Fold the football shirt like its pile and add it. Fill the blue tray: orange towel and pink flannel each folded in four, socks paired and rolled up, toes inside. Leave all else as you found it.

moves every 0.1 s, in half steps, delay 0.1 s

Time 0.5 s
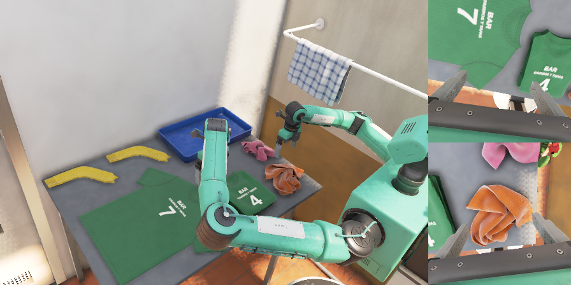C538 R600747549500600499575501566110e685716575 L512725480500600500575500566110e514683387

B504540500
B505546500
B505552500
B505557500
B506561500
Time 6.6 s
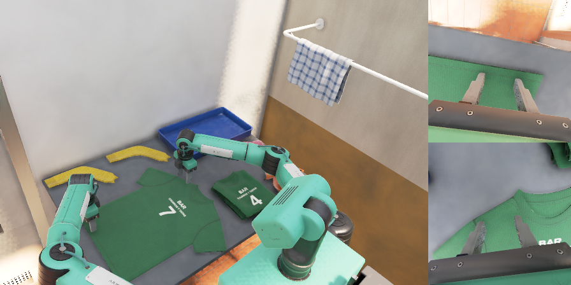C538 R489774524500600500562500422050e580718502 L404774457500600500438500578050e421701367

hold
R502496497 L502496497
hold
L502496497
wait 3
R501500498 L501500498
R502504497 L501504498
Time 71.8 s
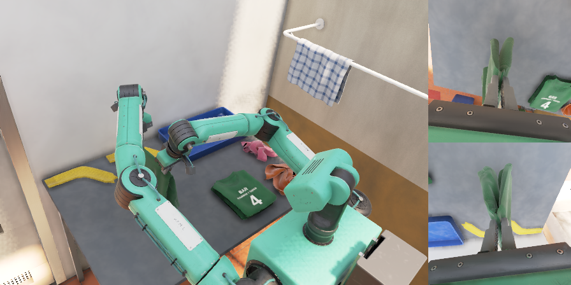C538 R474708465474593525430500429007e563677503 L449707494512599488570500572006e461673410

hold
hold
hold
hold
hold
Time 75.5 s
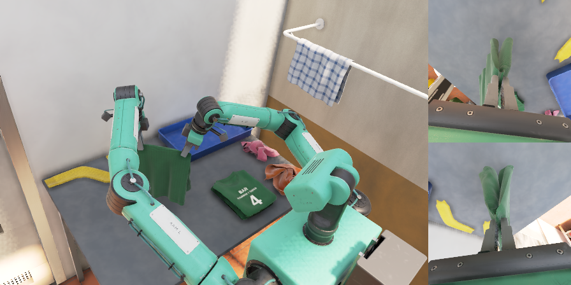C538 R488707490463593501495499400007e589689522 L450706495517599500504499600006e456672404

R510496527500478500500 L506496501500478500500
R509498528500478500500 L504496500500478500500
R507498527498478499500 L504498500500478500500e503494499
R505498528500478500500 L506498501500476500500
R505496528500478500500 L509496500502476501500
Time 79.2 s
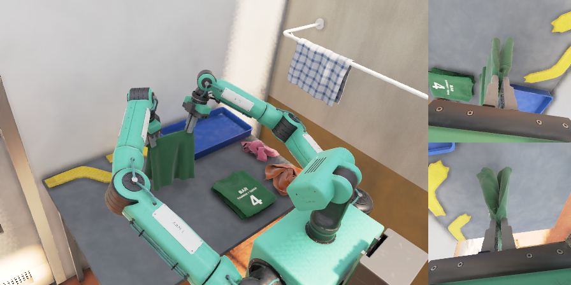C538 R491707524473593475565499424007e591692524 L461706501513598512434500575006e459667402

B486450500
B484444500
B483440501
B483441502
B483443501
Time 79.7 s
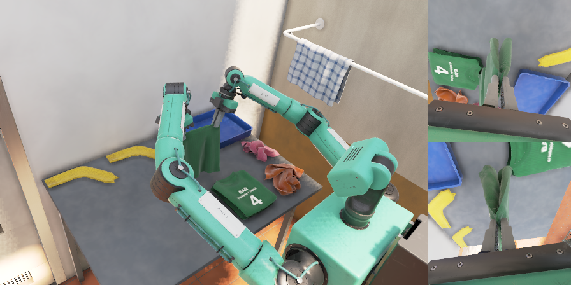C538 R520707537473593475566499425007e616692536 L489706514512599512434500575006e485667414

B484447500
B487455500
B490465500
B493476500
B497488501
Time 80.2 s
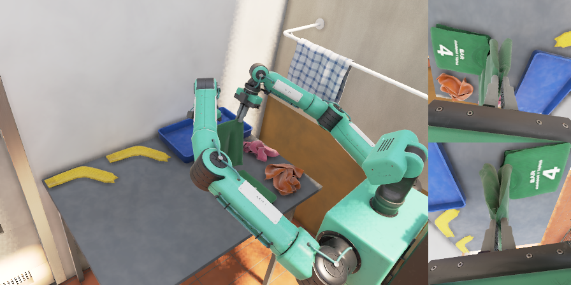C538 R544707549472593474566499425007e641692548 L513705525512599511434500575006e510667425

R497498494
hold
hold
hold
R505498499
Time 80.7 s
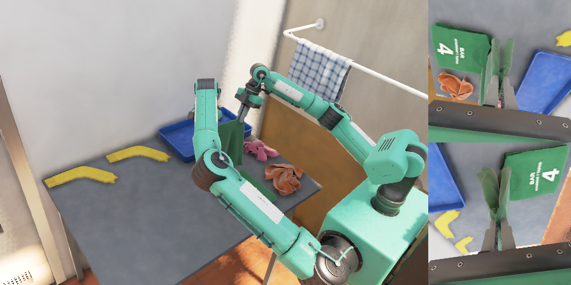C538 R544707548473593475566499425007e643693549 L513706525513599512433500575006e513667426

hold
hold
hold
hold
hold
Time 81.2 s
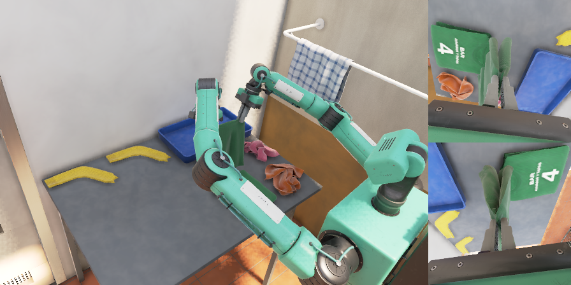C538 R544707548473593475566499425007e644693549 L514706525512599512434500575006e513667427

hold
hold
hold
hold
hold
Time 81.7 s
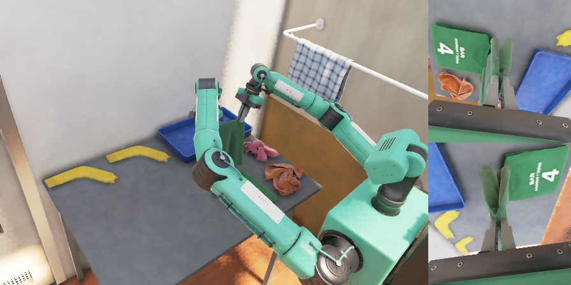C538 R544707548473593475566499425007e644693549 L514706525512599512434500575006e513667426

hold
hold
hold
hold
hold
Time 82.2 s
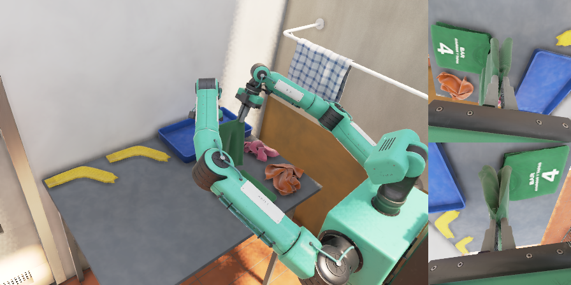C538 R544707548473593475566499425007e644693549 L514706525512599512434500575006e513667426

hold
hold
hold
hold
R497500510 L496502507
R491504525 L492506518
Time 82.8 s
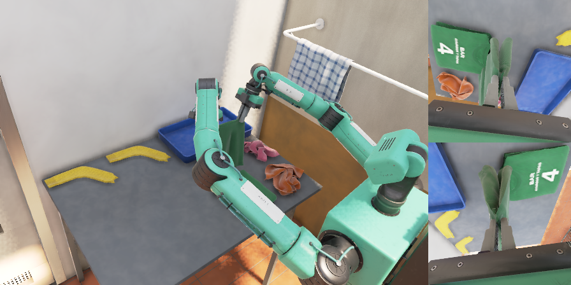C538 R544707548473593475566499425007e644693549 L514706525512599512434500575006e513667426

R486512533 L490512526500500500500
R485518535 L486516529
R486522529502502501500 L489522524
R488526521 L491528516
R493536512 L493536508
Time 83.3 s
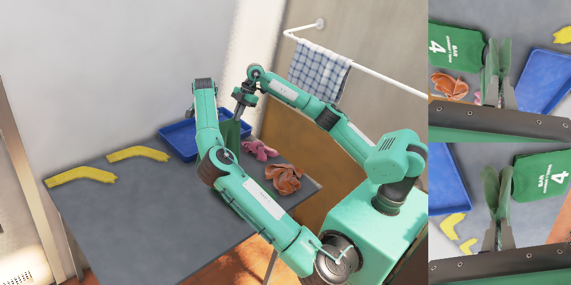C538 R540712557472593475565499424007e639694547 L510711533513599511434500575006e517672435

R497544505 L495542504
R499538502 L498538499
R505524496 L504526493502500501500
R515514481502500501500 L515514481
R527506469503500502500 L527504469501500503500
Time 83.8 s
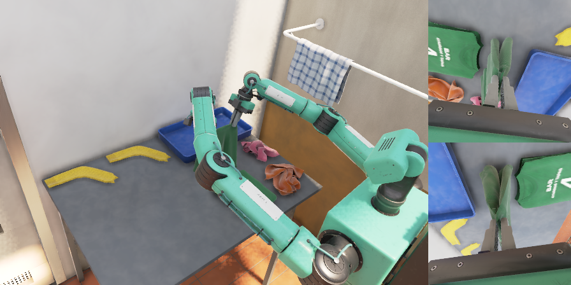C538 R539722558472593475565499424007e641699549 L510721533512598512434499575006e513676433

R535502463503500502500 L534500460502500504500
R538502457503500502500 L538502457
R535506458 L535504458502500501500
R533508462502498501500 L532506461503500502500e483490465
R531510465502498504500 L530508464503498502500
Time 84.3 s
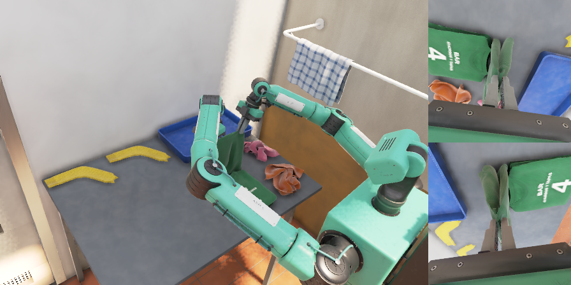C538 R547723549470593478565503424007e651702553 L518722524510599514435496575006e508674423

R530512467504500505500 L530510464503498502500
R529516468505500503500 L530514467505500503500
R529518468505500503500 L528518467505500503500
R527520469502500504500 L525520468502500504500
R527520469502500504500 L528520467502500504500
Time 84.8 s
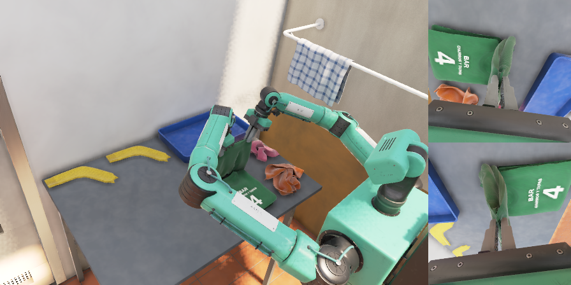C538 R555728540467593482565508424007e661706556 L526726515507598518434491575006e504672413

R526520471505500503500 L527520469504498505500
R527522469505500503500 L527520469505498503500
R526522471504500505500 L524520470507500504500
R524520474506498506500 L523520472506500506500
R516512484 L514512483e498498492
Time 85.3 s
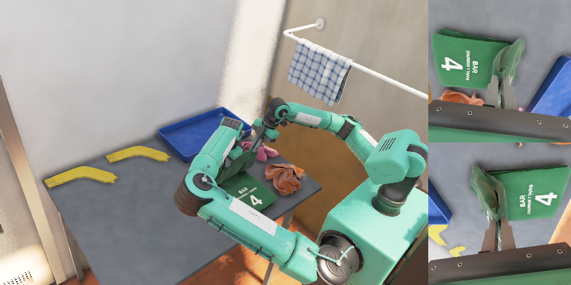C538 R562734532463592486564514425006e669711557 L533732507503597522435485574006e501672407

L506502494502500501500e501496498
hold
hold
hold
hold
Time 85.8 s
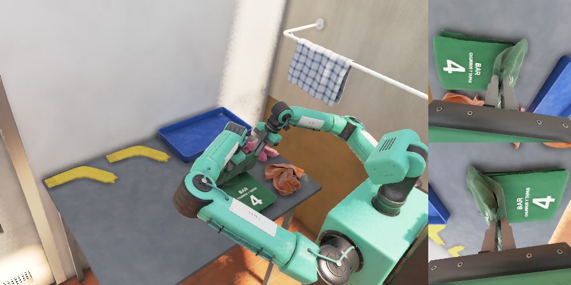C538 R564736531462592487565516425006e671712557 L534734505502597524435483574006e501671405

hold
R501498498
hold
R507504492503500502500 L505504491502500501500
R515516481507500504500 L515514481504500505500
R523524476508500507500 L523522472508498507500
R525524473508500507500 L526524471509498508500
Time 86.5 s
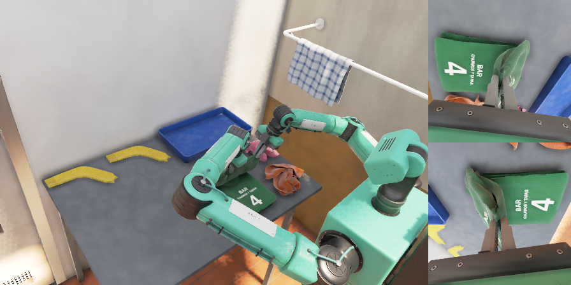C538 R565738528460591490564520426006e673713557 L536737503500597526436480574006e500671404

R524526474508500507500 L525524473508500507500
R521528475508500507500 L522526473508500507500
R523528476508500507500 L522528473508500507500
R522528473508500507500 L522528473508500507500
R522528473508500507500 L522526473508500507500
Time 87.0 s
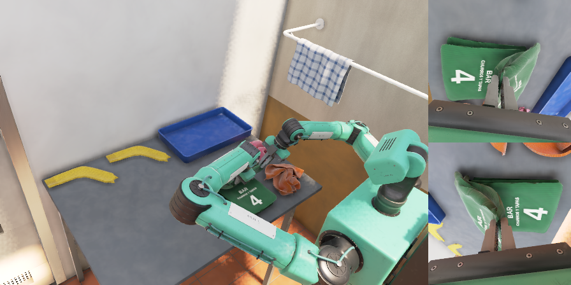C538 R572746521454589496562529428006e680717557 L543744496493594533437470572006e499672400

R523528476508500507500 L522526473508500507500e498502496
R522528478508500507500 L522526473509500508500e500502500
R520528477509500508500 L521528475511500509500e497506501
R520528477511500509500 L521528475510500510500
R520528477511500509500 L519528474508500509500
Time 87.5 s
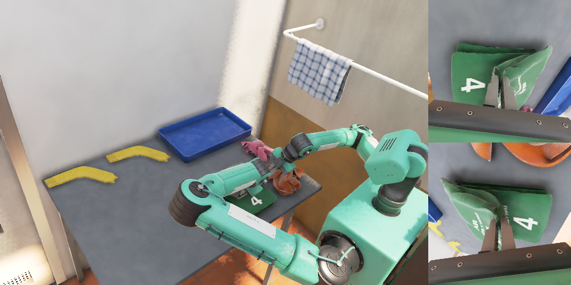C538 R577754515448585503560539430006e685722557 L548752490487590541440460569006e498673399

R520530477511500509500 L521528475508500509500
R520530477511500509500 L521530475511500509500
R520530477509500508500 L521530475511500509500
R520528477509500508500 L518528476510500510500
R519526479509500508500 L518526476508500509500
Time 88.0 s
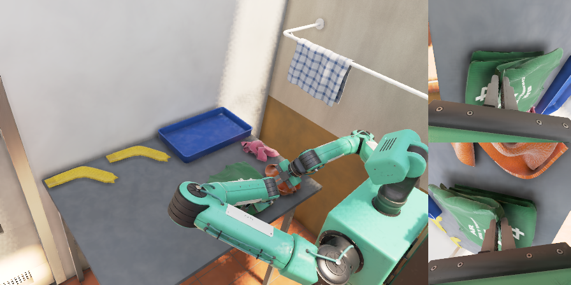C538 R582762509441580511556551435006e690728555 L554761483479584550444448564006e497678403

R518524480509500508500 L517524478508500507500e501522519
R514520483508500507500 L514520483506500506500e503518520
R511516488 L512514486506500506500e502516517
R508510491502500501500 L508510491
hold
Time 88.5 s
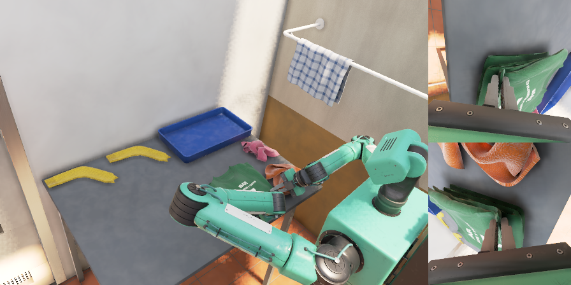C538 R586767505436575517553558438007e693734554 L557766479474579555447441561006e498684408

hold
R501506498499500497500
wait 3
R503502495 L499498497
R505498491 L499496497
R507496488 L500494496
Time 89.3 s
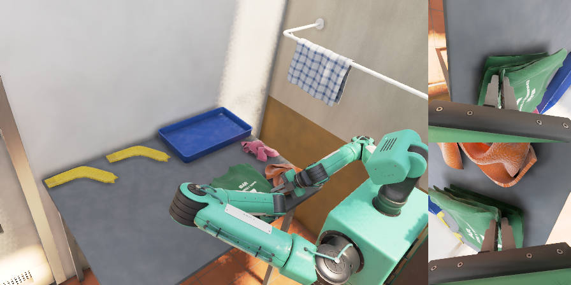C538 R586768504436575517552559439007e692735553 L557766479474579555447441561006e498684408

R506494490 L500494496
R504496493 L499496497
hold
hold
hold
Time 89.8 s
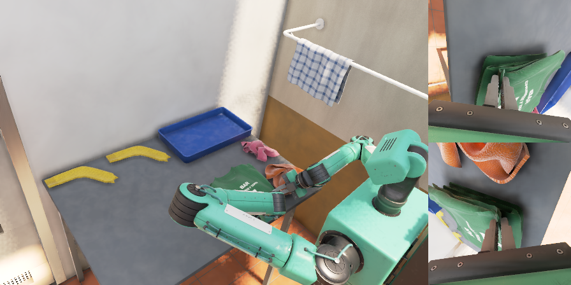C538 R587767503436575517553558438007e692735553 L557765479475580555447441561006e497683407

hold
R501500498500500500514 L499498497500500500515
hold
hold
R501500498
hold
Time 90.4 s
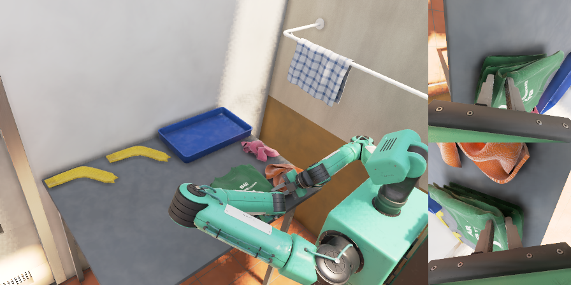C538 R587767503436575517553558438020e692735553 L557765478475580555447441561021e497683407

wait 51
L499500497
hold
hold
hold
R508492493498500496500 L505490491498500499500
R515482490492500493500e499478506 L511482485496500495500
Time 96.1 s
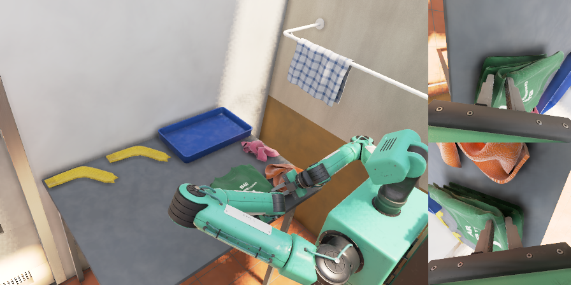C538 R588766502437576516554557438021e692734554 L557765478475580554447442562021e497683406

R519472490489500491500 L513474482492500493500
R521470491486500488500 L511470481492498491500
R519470499485504489500 L503470486493496489500
R512472507486508492500 L494474490492494486500
R511474513486510492500 L488476493493492484500e493484457
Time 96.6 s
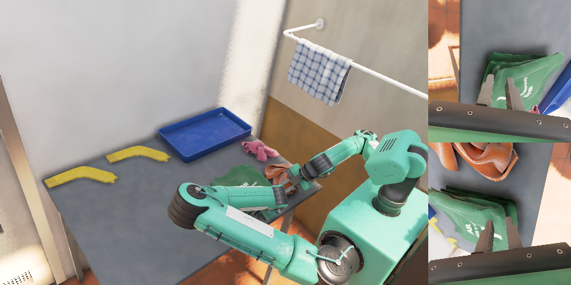C538 R592760502444582509556545431021e693728555 L559759474481585548441451564021e497678401

R511474518486510492500 L483476493496492484500e493488452
R510476522486510492500 L479478493496492484500e492494449
R508478526486510492500 L474480492495492485500
R507478532486510492500 L469480494495492485500
R506480538486510492500 L463482497495492485500
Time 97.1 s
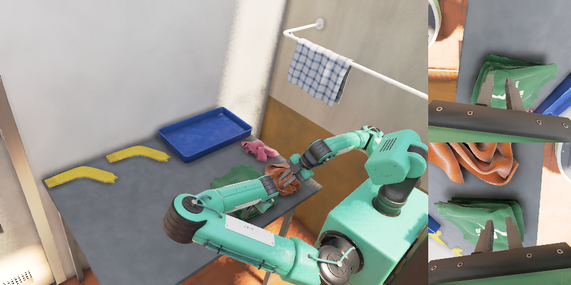C538 R595753509452588501552529420021e699721556 L552752472492591542429465561021e495676385

R502484538487508495500 L461486501496492486500
R500486537489508496500 L462490502497494489500
R500490532491506495500 L468492503496496491500
R500492525495504497500 L476494502497496494500
L486496501
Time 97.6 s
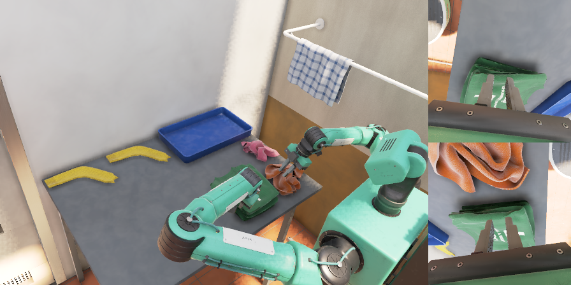C538 R595750518456590496548519414021e703720555 L543750473499592538423475558021e494678377

R501498503
hold
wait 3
R500498496
hold
R499498497
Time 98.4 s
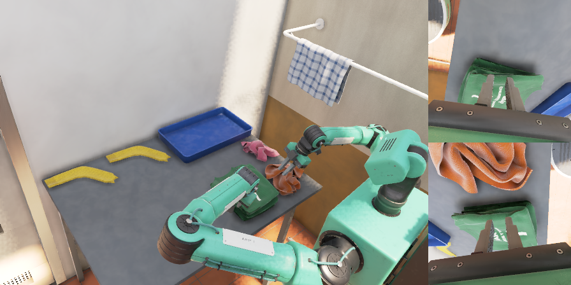C538 R594750519456590496547519414021e703719555 L542750473499593538422475558021e493678376

hold
hold
B501500500
B509500500
B522500499
B534500499
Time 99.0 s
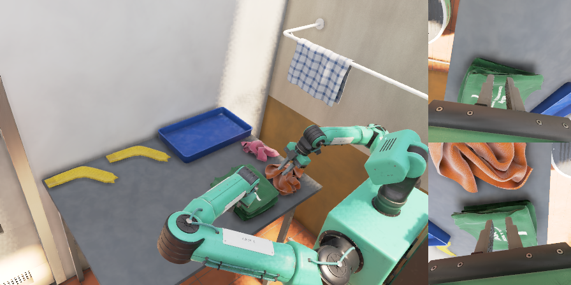C538 R594749519456590496547519414021e702719556 L541749474499592538422475558021e492678377

B541500499
B541500499
B532500499
R507494492500500500500 B518500500
hold
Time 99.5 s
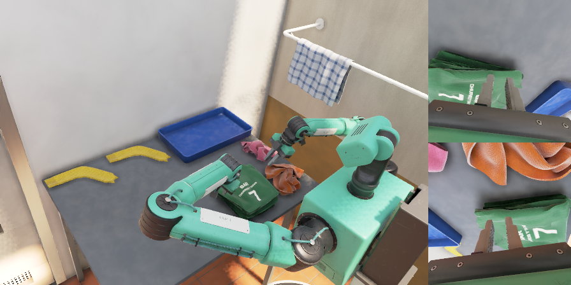C538 R579750536456590495547518414021e688719572 L527750491499593537422476558021e478678393

hold
hold
hold
hold
R500500500
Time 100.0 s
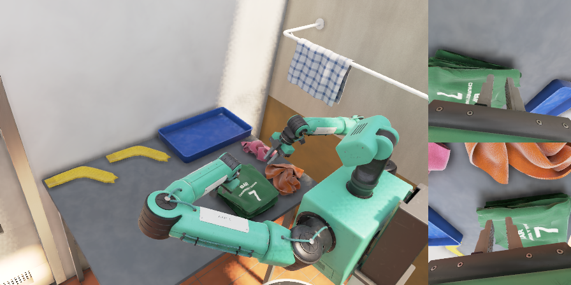C538 R580750536456590495547518414021e688720572 L527750490499593538423475558021e479678393

hold
hold
hold
hold
L492500502496498495500
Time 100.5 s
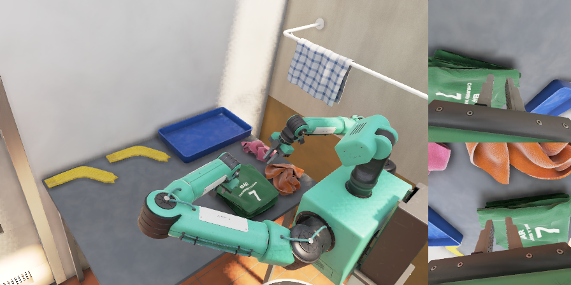C538 R580750536456590495547519414021e688719572 L527750490499593538423475558021e479678393

L483498506491498488500
L472498512486496480500
L469500514483494477500
L468500516482494476500
L470498517482496476500
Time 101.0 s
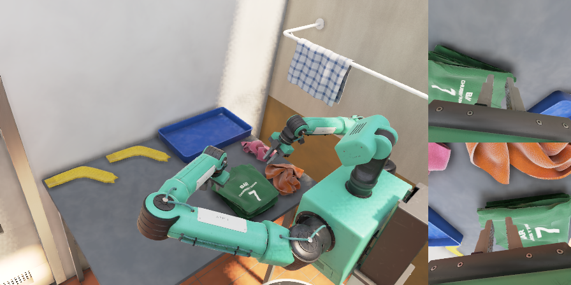C538 R580750536456590495547519414021e688719572 L521750493513596527418495557021e478680394

L472498521482496476500
L475498520482494476500
L475500520482494476500e500514537
L476498521482494476500e501514539
L479498520482494476500e501518542
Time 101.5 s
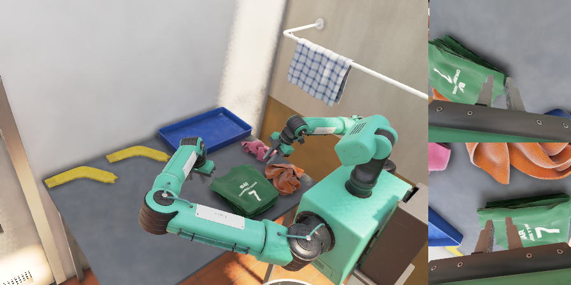C538 R580750536456590495547519414021e688720572 L513750499535593511418525551021e477685401

L479500520482494476500e502522545
L479500520482496476500e505522549
L481500521482496476500
L484504523481496477500
L490508526479498481500
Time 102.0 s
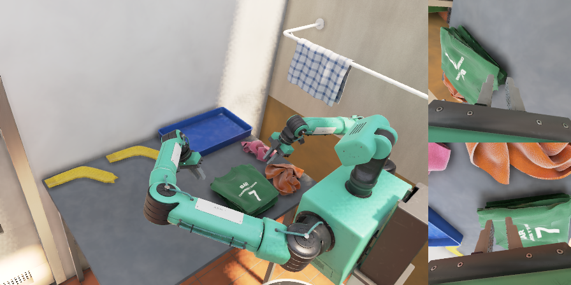C538 R580750536456590495547519414021e688719572 L507750505556583496425552541021e478690413

L499516534476498482500
L507524541476498482500
L514528540477500484500
L516526537480500486500
L514520529485500489500
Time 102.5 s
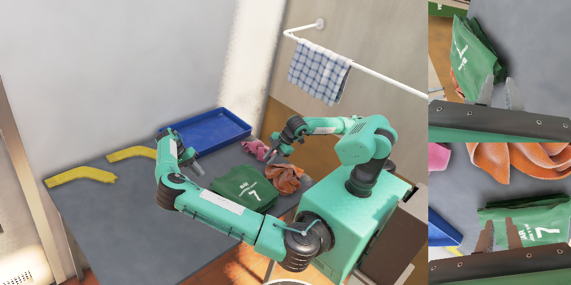C538 R580750536456590495547518414021e688719572 L508756516569569480436572526021e484699434

L510514519491500492500
L506506510495500497500
hold
hold
hold
R494498506495500497505
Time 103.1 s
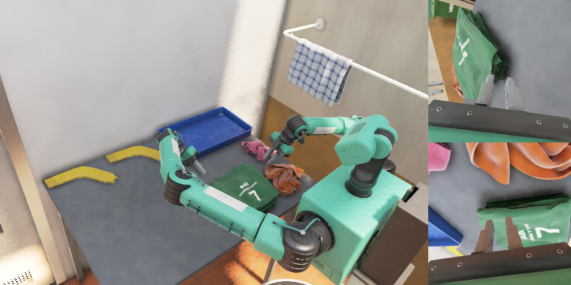C538 R580750536456590495547519414021e688719572 L510759520572564475439577521021e489704444

R488496514488502493500
R479494520480502491500
R475492523475502488500
R474494525473502487500
R473494524473502487500
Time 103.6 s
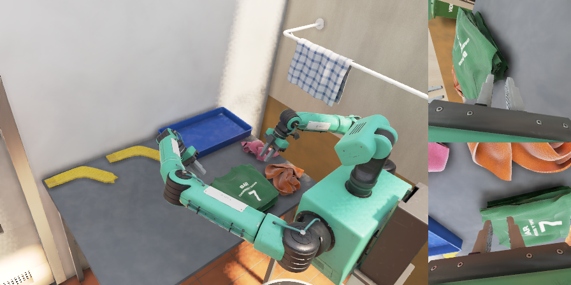C538 R576749541463591483547503412026e684720572 L510759520572565475439576521021e489704444

R474496525473502487500
R475496523475502488500
R475498520476502486500
R476498518474502485500
R476496518473502487500
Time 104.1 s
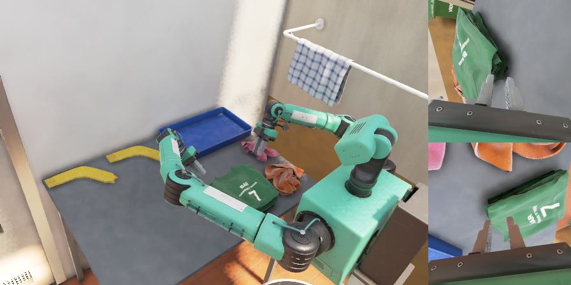C538 R568749548475587458543471414026e671722573 L510759520572565475439576521021e489704444

R476496518475502488500
R477498517475504488500
R478498515476502486500
R477500512479500481500
R473502510483498477500
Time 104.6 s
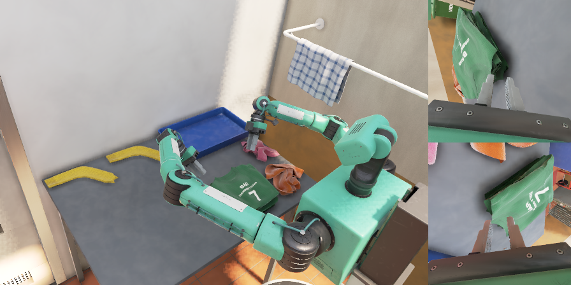C538 R562749553484578440537448423026e661724573 L510759520572565475439576521021e489704444

R471508506484498475500
R468514503484498475500
R466518499486498476500
R465520496486498476500e416488478
R467520493488498477500e422480476
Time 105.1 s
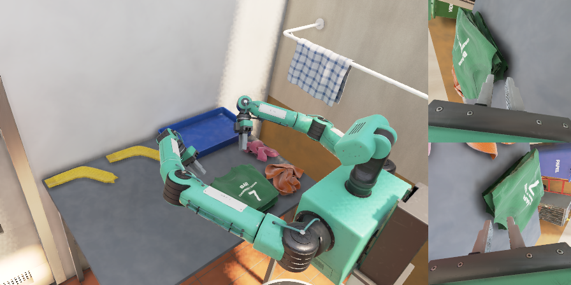C538 R553752555502569427524429434026e641724569 L509759520572565475439576521021e489704443

R473518494490498481500e430490474
R479514493492498486500e440496475
R485510494493498489500e448494477
R493504496
hold
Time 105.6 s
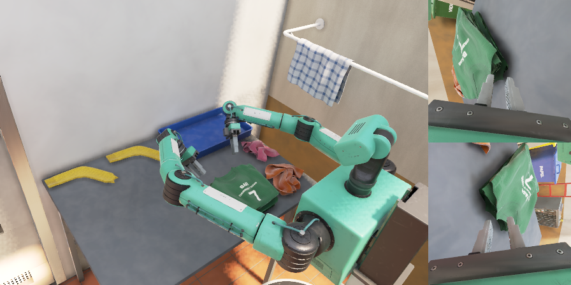C538 R546757554516558420511419443026e624720563 L509759520572564475439576521021e489704443

R503498499
hold
hold
R504502493
R507504488
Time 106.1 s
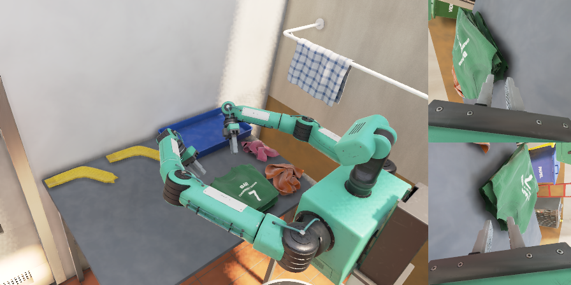C538 R546757554516559421511419442026e624720563 L509759520572564475439576521021e489704443

R509506484
R510508483
R511510481
R511510481
R512510479
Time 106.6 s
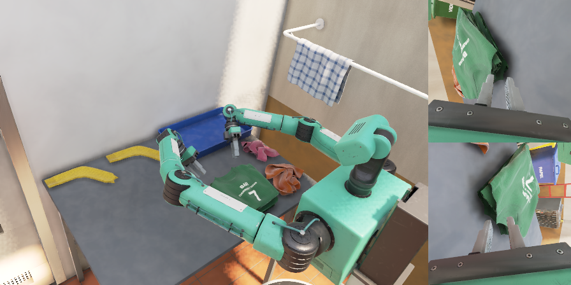C538 R548760550515559421512419442026e629723565 L509759520572564475439576521021e489704443

R511508481
R508506486
R506504490
hold
R502498497
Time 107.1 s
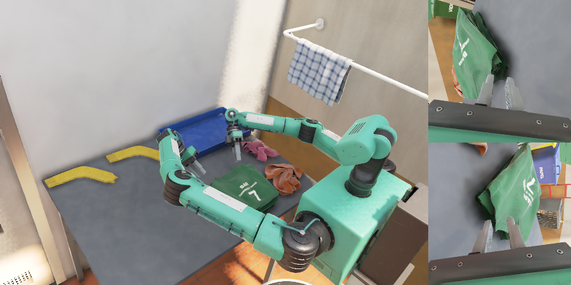C538 R550762546515559421512419442026e632725566 L509759520572564475439576521021e489704443

hold
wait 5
R503502495
R505506491
R506508490
R504508489
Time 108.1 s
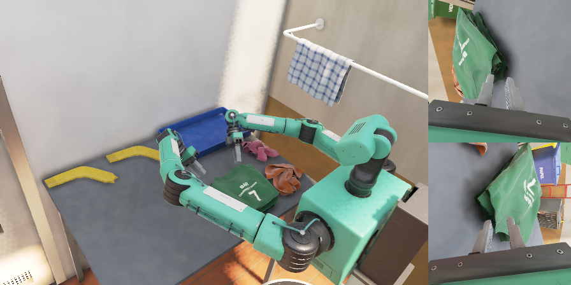C538 R550763545516559421512419442026e632725566 L509759520572564475439576521021e489704443

R502506488
R502502488
R504500489
R504500489
R503496490
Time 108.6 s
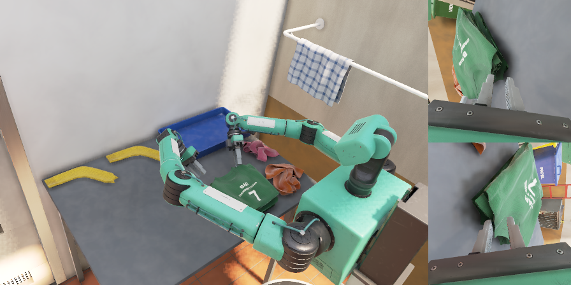C538 R551765542516559421511419442026e633726566 L509759520572564475439576521021e489704443

R503492490
R503490490
R501490489501500498500
R502492488
R504494489
